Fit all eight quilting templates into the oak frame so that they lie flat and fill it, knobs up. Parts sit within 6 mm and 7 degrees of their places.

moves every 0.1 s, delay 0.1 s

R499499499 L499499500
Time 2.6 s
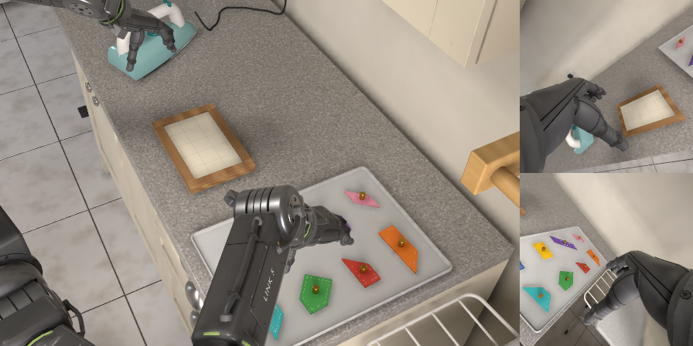C547 R521688383500600500575500566080t513490603i518589604m503590605r489590602l476588586e481644295 L448681494500600500425500434081t513510603i518411604m503410605r489410602l476412586e355638489

B502496495
B507487484
R500500499 L500500498 B515473468
B521461453
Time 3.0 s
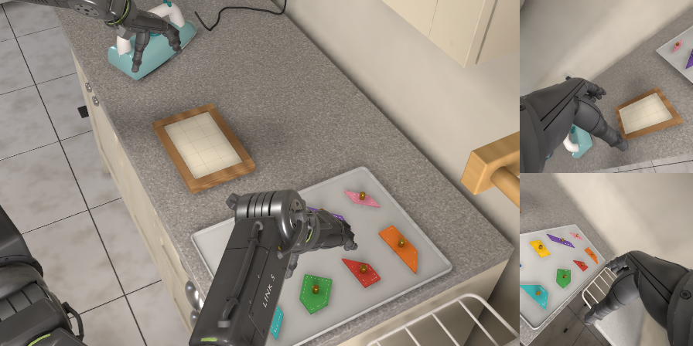C547 R525687376501600499578500563080t513490603i518589604m503590605r489590602l476588586e483644289 L457681490500600499422500437081t513510603i518411604m503410605r489410602l476412586e366638488

B525451441
B527446435
B528444434
B526448439
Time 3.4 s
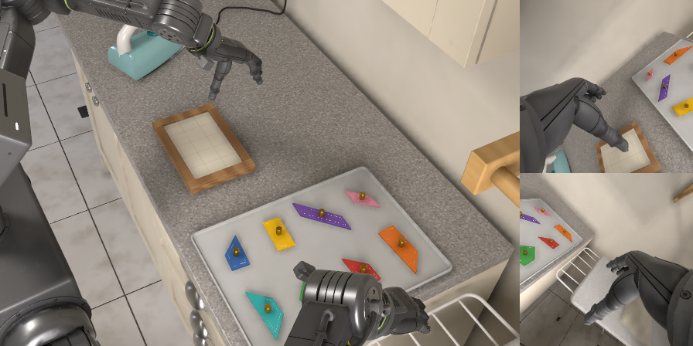C547 R548689340499600500588501548080t513490603i518589604m503590605r489590602l476588586e489645263 L501682464499600500412499452081t513510603i518411604m503410605r489410602l476412586e408638479

B522456448
B516468460
B510481476
hold
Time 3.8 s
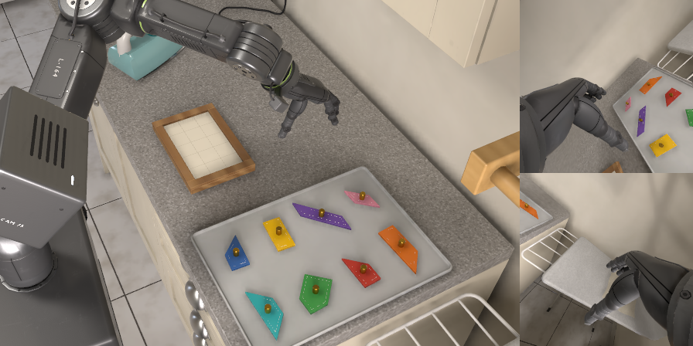C547 R558689313499600501593500538080t513490603i518589604m503590605r489590602l476588586e490644244 L526681441499600500407499463081t513510603i518411604m503410605r489410602l476412586e434639469

hold
hold
hold
hold
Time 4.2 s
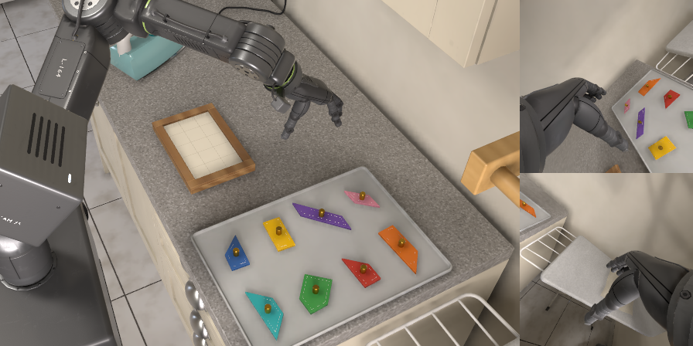C547 R556688315500600500593500537080t513490603i518589604m503590605r489590602l476588586e490644244 L525681443500600500407500463081t513510603i518411604m503410605r489410602l476412586e435638469

hold
hold
hold
L497499502
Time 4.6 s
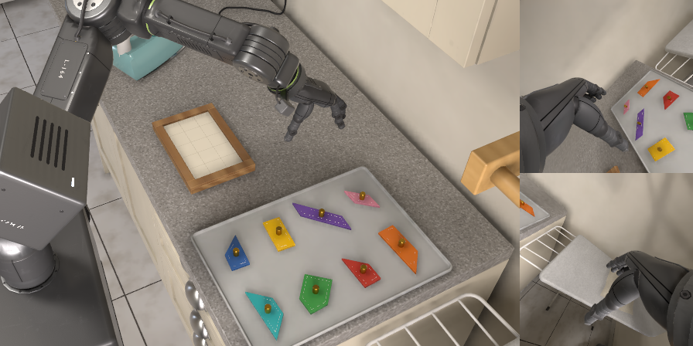C547 R557688314500600500593500537080t513490603i518589604m503590605r489590602l476588586e490644244 L526681442499600500407499463081t513510603i518411604m503410605r489410602l476412586e436638468

hold
hold
hold
hold
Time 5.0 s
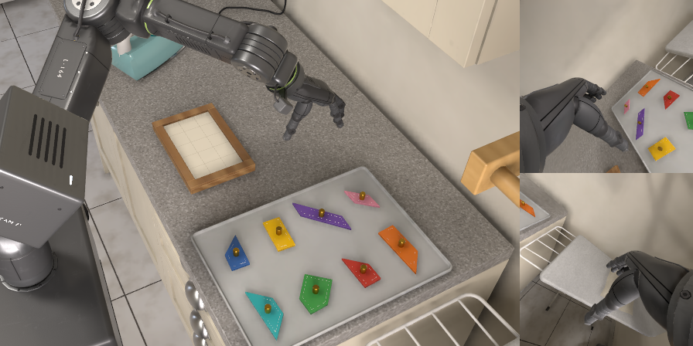C547 R557688314500600500593500537080t513490603i518589604m503590605r489590602l476588586e490644244 L526681443500600500407500463081t513510603i518411604m503410605r489410602l476412586e435638468

hold
Li499500500m500510501r500506501l500501500
Li497500500m500537490r500528499l501515506
Li496500500m501549470r501552479l504541500
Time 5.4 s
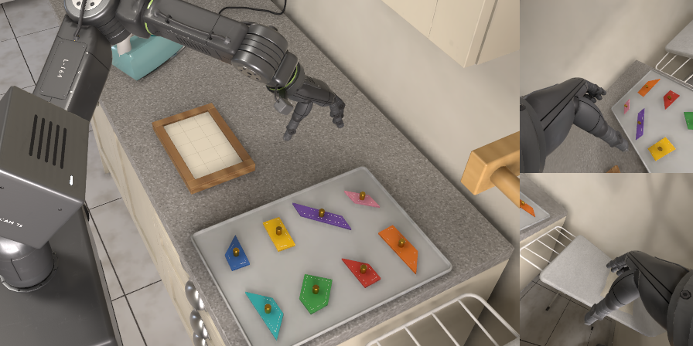C547 R557688314500600500593500537080t513490603i518589604m503590605r489590602l476588586e490644244 L525681443500600500407500463080t513510603i517411604m503425605r489420603l477416588e435638468

Li496500500m502537462r502547457l506552479
Lm501517471r500526459l504537462
Lm501504487r500504476l501514466
Lm500502494r501500491l500500482
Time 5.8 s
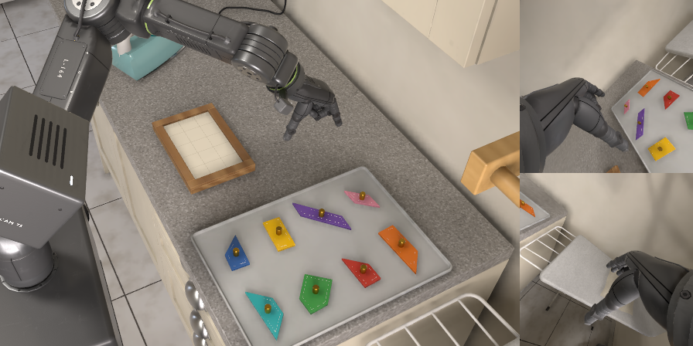C547 R557688314500600500593500537080t513490603i518589604m503590605r489590602l476588586e490644244 L525681443500600500407500463060t513511603i513412604m505463567r491466560l482468556e435638468

Lm500500496l500500494
L500500499500502500500t500495501i500505501m500500497l501500498
L503502496500508500500t500490501i500511501r500500499
L508508491500516500500t500488501i500512501
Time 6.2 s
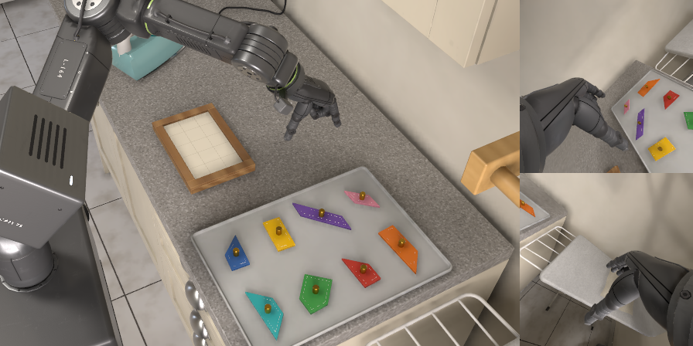C547 R557688314500600500593500537080t513490603i518589604m503590605r489590602l476588586e490644244 L526681442499600500406499465052t513506604i513418606m505463563r492467556l482467550e436639469

L514517486500526500500t500487500i500508499
L519527482500534500500t500488500i500508499
L522535479500538499500t500488500i500510500
L523543478499540499500t500488500i500512500e525527502
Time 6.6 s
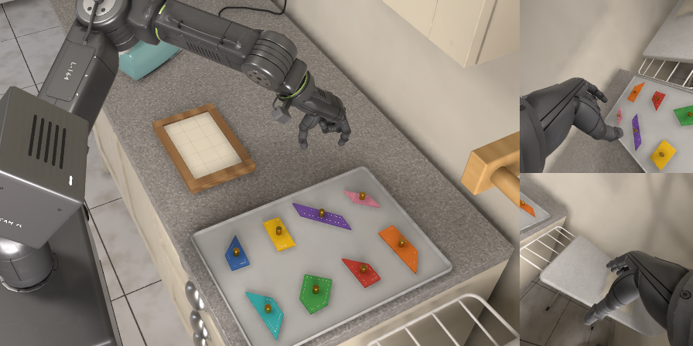C547 R557688314500600500593500537080t513490603i518589604m503590605r489590602l476588586e490644244 L532689437499600501400499498030t513490605i513431605m505463562r492466556l482467550e441644470

L523548478499540499500t500493500i500507500e529531500
L523554479499540499500i500504499m500500499r500500499l500500499e532536498
L523559479499540499500t500502500i500502500m501500500r500500499e536543495
L523564478499541499500t500497500i500503500m500500501r500499500e540549490
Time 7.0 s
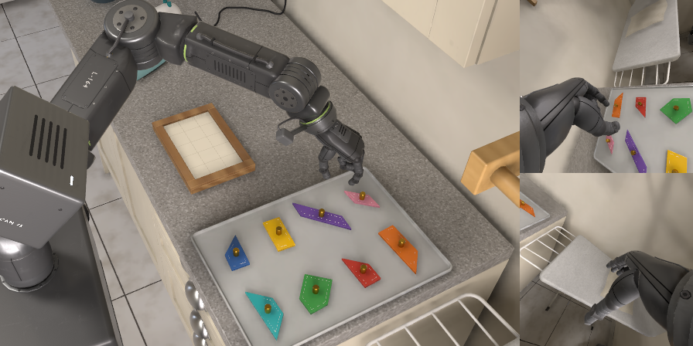C547 R557688314500600500593500537080t513490603i518589604m503590605r489590602l476588586e490644244 L540705430499600500410499543020t513484605i513439605m505463562r492466555l482467550e451655469

L523568478499541499500i500503500m499500500r500499500e543554484
L522572478500540499500t500499500i500501500m499500500r500500501e543559478
L522575478500540499500t500498500i500502500e545561468
L519571479499536499500t500494499i500506499m501500498r500500498l500500499e542557462
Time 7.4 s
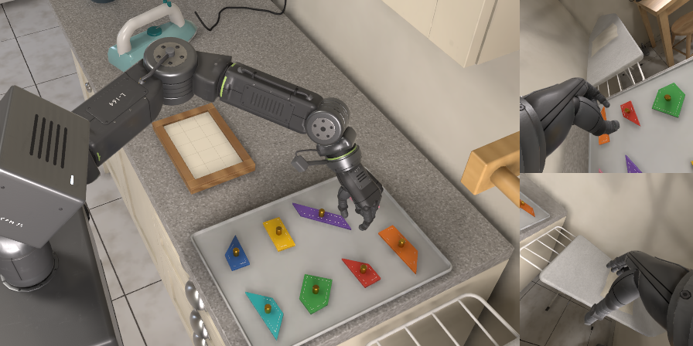C547 R557688314500600500593500537080t513490603i518589604m503590605r489590602l476588586e490644244 L548728423499600501438499578017t513482605i513441605m505464562r492466556l482467550e465673463

L515558483499529499500t500498500i500501500m501500500r500500499l500500501e536546462
L510540488499520499500i500498500m500500501r500500501
Lt500502500r500500501
L500509497
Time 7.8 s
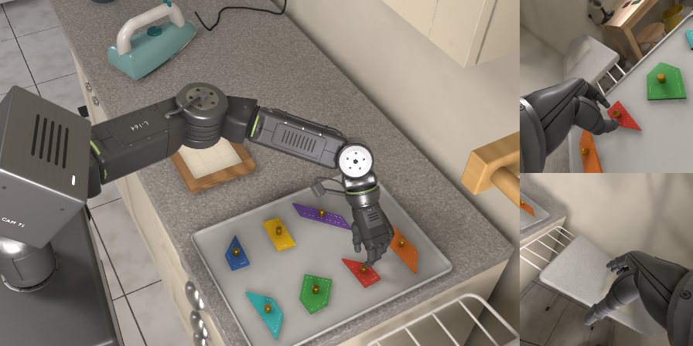C547 R557688314500600500593500537080t513490603i518589604m503590605r489590602l476588586e490644244 L553744418499600499462500592015t513480604i513441605m505464562r492466556l482467550e475685452

hold
hold
L499499501
L499500500t500498500i500501500
L500505498t500496500i500504500
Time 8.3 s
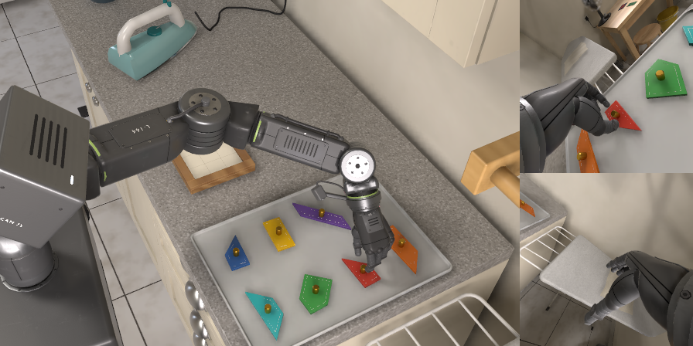C547 R557688314500600500593500537080t513490603i518589604m503590605r489590602l476588586e490644244 L553745418500600500462500593015t513480604i513441605m505464563r492466555l482467550e475686452

L500512496t500496500
L500514497t500496500i500504500
L499513498t500497500i500504500
Lt500497500i500504500
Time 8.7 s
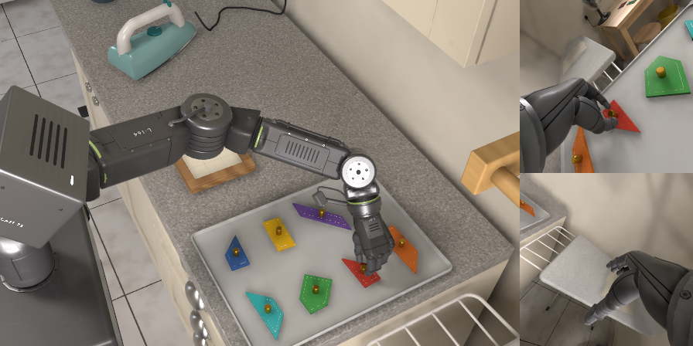C547 R557688314500600500593500537080t513490603i518589604m503590605r489590602l476588586e490644244 L553749417500600500462500593008t513475604i513445605m505464563r492466555l482467550e476688450

Lt500497500i500504500
Lt500497500i500504500
Lt500496500i500505500
Li500505500
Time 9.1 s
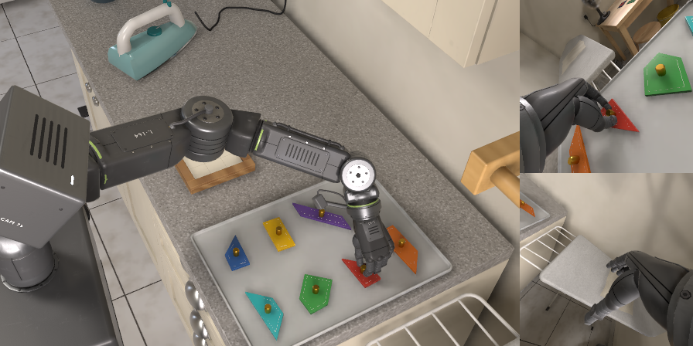C547 R557688314500600500593500537080t513490603i518589604m503590605r489590602l476588586e490644244 L553750417500600500462500593003t513472604i513449606m505464563r492466555l482467550e476689450

Lt500498499i500503499
L499496501t500495498i501506497m500500498r500500498l501500498
L498490501m500500497
L492477507500496499500t500492498i501506498r500500497
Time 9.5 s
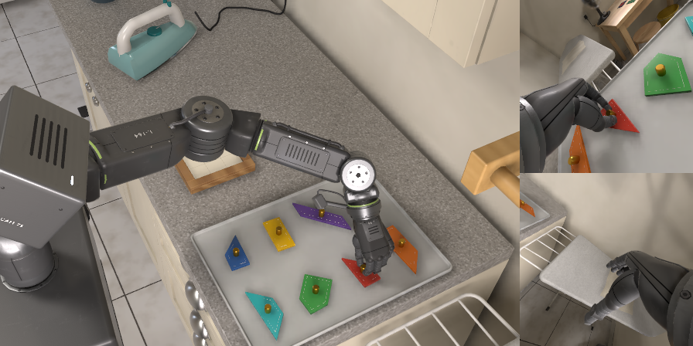C547 R557688314500600500593500537080t513490603i518589604m503590605r489590602l476588586e490644244 L553749417500600500462500593002t513472604i513451605m505463561r492466554l482467549e476688451

L483466516500491499500m500500497l500500498e480476529
L469461532500482499500r500500498
L457464545500474500500t501494499m500500497r500500498l500500498
L448475553500469500500
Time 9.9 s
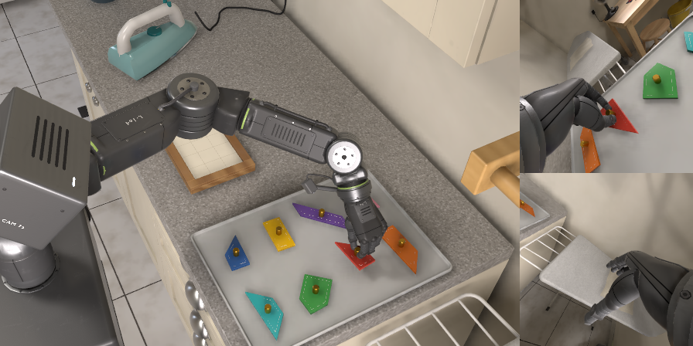C547 R557688314500600500593500537080t513490603i518589604m503590605r489590602l476588586e490645244 L546738425501600501448500585002t512471604i513450605m505463558r492466552l482467547e464679463

Re502498502 L444487556499467501500e429477544
L443495557499466501500m500500498r500499499l500499499
L444499557499466501500
L444499556499466500500
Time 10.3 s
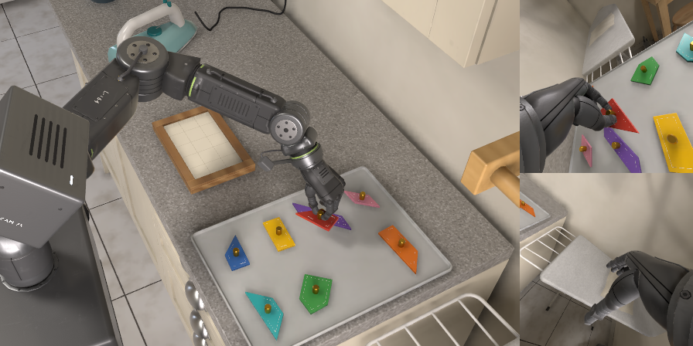C547 R557688314500600500593500537080t513490603i518589604m503590605r489590602l476588586e490645244 L528735443501600501420500559002t513472605i513451605m505463556r492465550l482467546e440673477

L444500556499466500500
L444499556500466500500
L444500557500465501500
L445499557500465501500
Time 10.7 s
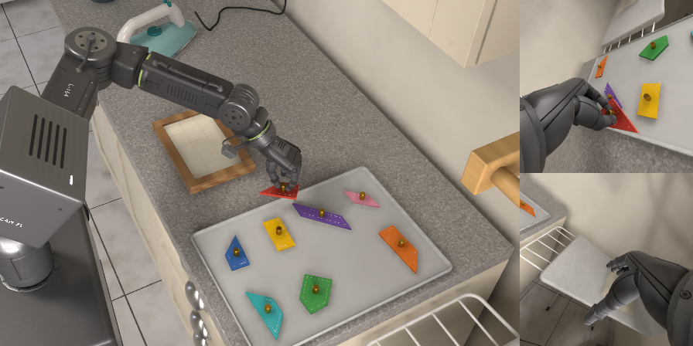C547 R557688314500600500593500537080t513490603i518589604m503590605r489590602l476588586e490645244 L510735462501600500403501525002t513472605i513451605m505463555r492465550l482466546e416673481

L445501557500465501500
L445505557500466501500
L446509555500467501500
L454512547500472500500
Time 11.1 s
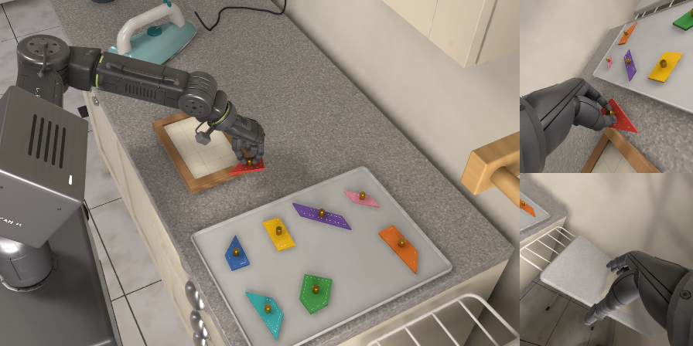C547 R557688314500600500593500537080t513490603i518589604m503590605r489590602l476588586e490644244 L492736480500600500401500486002t513472605i513451605m505463555r492465550l482466546e395676478

L464511536501478500500
L478508522501487501500
hold
hold
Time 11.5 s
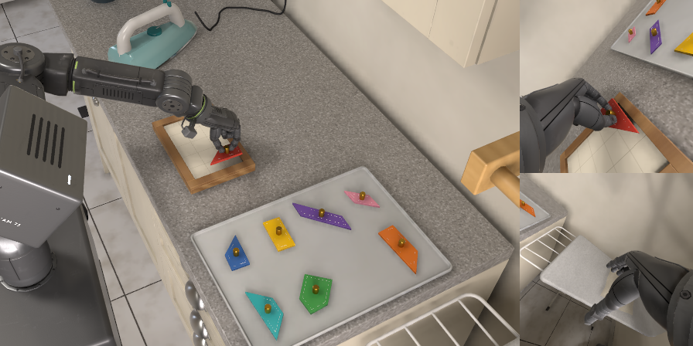C547 R557688314500600500593500537080t513490603i518589604m503590605r489590602l476588586e490644244 L483739490500600500405500467002t513472605i513451605m505463555r492465550l482466546e388678475

hold
hold
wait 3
L499498499
hold
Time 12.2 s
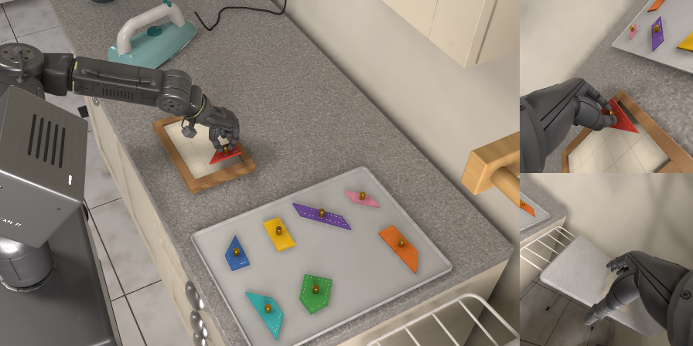C547 R557688314500600500593500537080t513490603i518589604m503590605r489590602l476588586e490644244 L483739490500600500406500467002t513472605i513451605m505463555r492465550l482466546e388678475

hold
hold
L500505499501498501500
L502511498501497503500t502493498i501506499r500500499
L502515498
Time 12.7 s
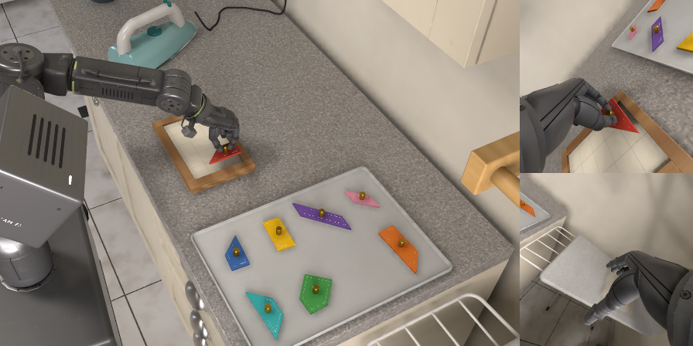C547 R557688314500600500593500537080t513490603i518589604m503590605r489590602l476588586e490644244 L483740490499600501406499466002t513472605i513451605m505463555r492465550l482466546e389678476

L501514499
L499511499
L499508499
L500506499
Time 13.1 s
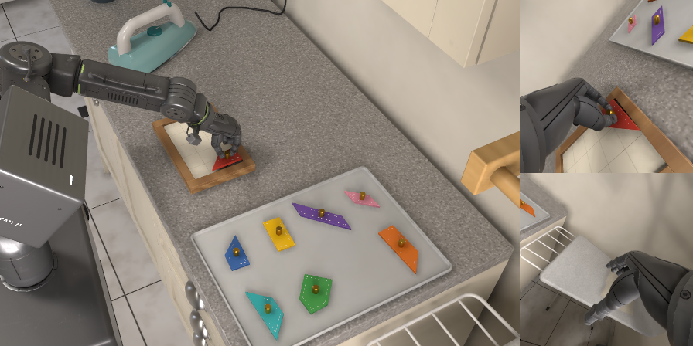C547 R557688314500600500593500537080t513490603i518589604m503590605r489590602l476588586e490644244 L483745489497600501407497465002t514471604i513450606m505463555r492465549l482466545e391678476

L501504499
L501503499
L502501499
L501501499
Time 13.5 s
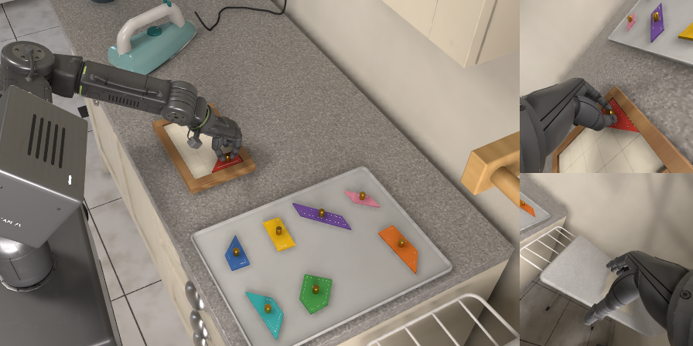C547 R557688314500600500593500537080t513490603i518589604m503590605r489590602l476588586e490644244 L484746489497600501407497465002t514471604i513450606m505463555r492465549l482466545e392678477

hold
hold
Lt500495498i501505498m500500501
Lr500500501
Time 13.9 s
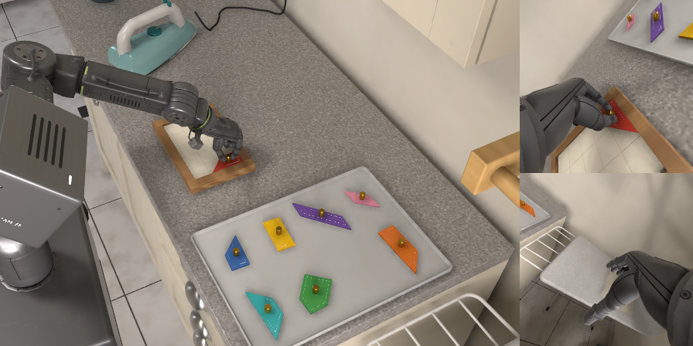C547 R557688314500600500593500537080t513490603i518589604m503590605r489590602l476588586e490644244 L484746489497600501407497465002t513471604i513450606m505463555r492465549l482466545e392678477

hold
Lt500495499i500505499m500500501
hold
L499500499501500501500t500497499i500503499
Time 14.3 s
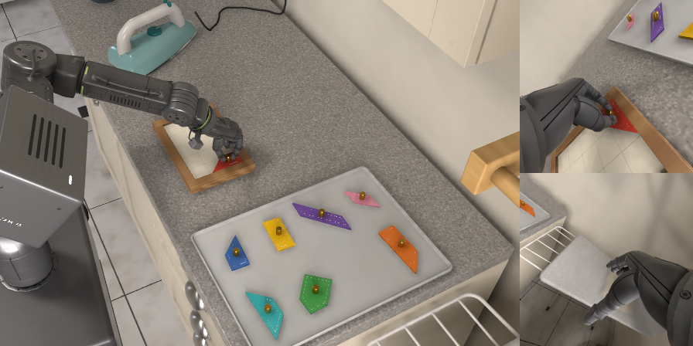C547 R557688314500600500593500537080t513490603i518589604m503590605r489590602l476588586e490644244 L484746489497600501407497465002t513472604i513450606m505463556r492465550l482466545e392678477

L500500499502500501500t501500500i501500500m500500499
Lt500501500i500499500
L499499499t500501500i500498500
L499499499t500502500i500497500
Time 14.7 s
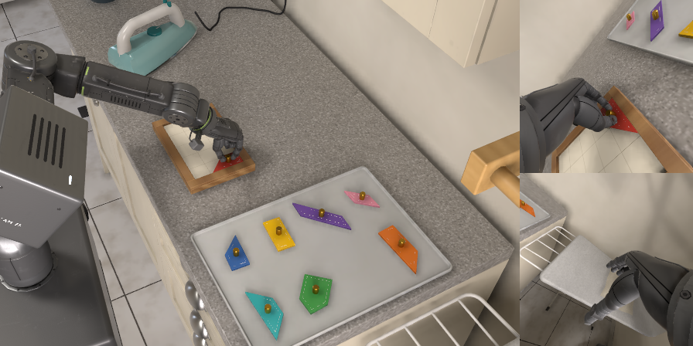C547 R557688314500600500593500537080t513490603i518589604m503590605r489590602l476588586e490644244 L484747489496600503407497464004t513473605i514449606m505463556r492465550l482466545e393678477

Lt500503500i500497500
Lt500507500i500493500m500500502r500500502l500500501
Li499494500m500501503r500501502l500500502
L499493499t500504500m500502503r500501503l500500502
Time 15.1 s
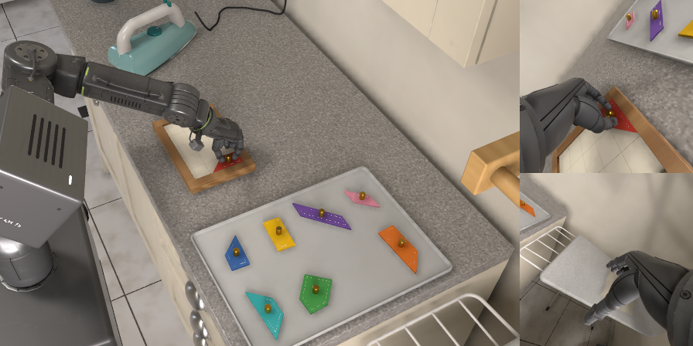C547 R557688314500600500593500537080t513490603i518589604m503590605r489590602l476588586e490644244 L484747489496600503407497465011t513478605i514444606m505463557r492465551l482466546e393678477

L499480500499500500500m500501503l500500502
L501474495498500499500m500500502r500500502
L505478488498501499500r500500502l500500501
L512486474499503499500m500499501l500500501
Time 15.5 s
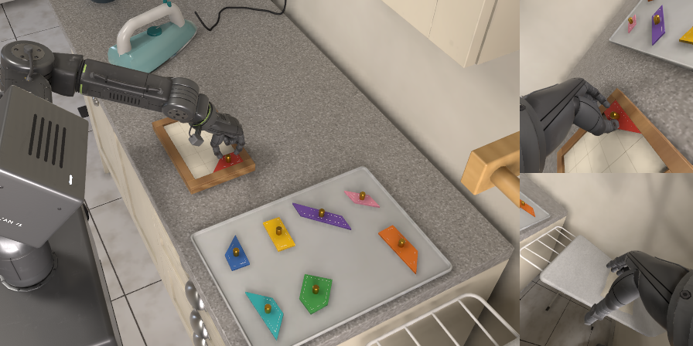C547 R557688314500600500593500537080t513490603i518589604m503590605r489590602l476588586e490644244 L484741489496600501407497465015t512480605i513441606m505465560r492466554l482466548e391677476

L520492461500504499500m500499501l501501502
L526495449500506499500m500499501
Re500500500 L529498444500506499500m500499502e536493509
L529499441499507499500
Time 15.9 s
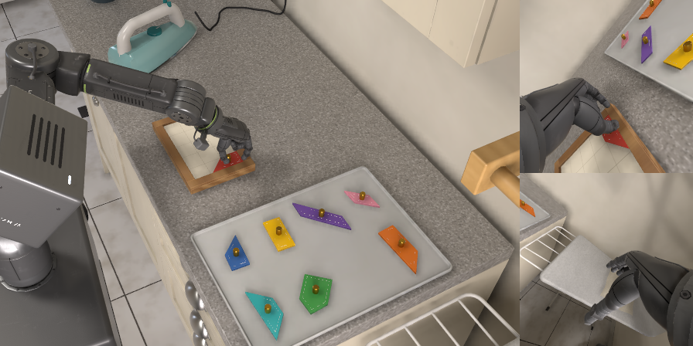C547 R557688314500600500593500537080t513490603i518589604m503590605r489590602l476588586e490644245 L491738476497600501405498469015t512480605i513441606m505464561r492466555l482467550e399676479

L529499442499507499500
L529499442499507499500
L529499442500506499500
L529499441500506499500e557492499
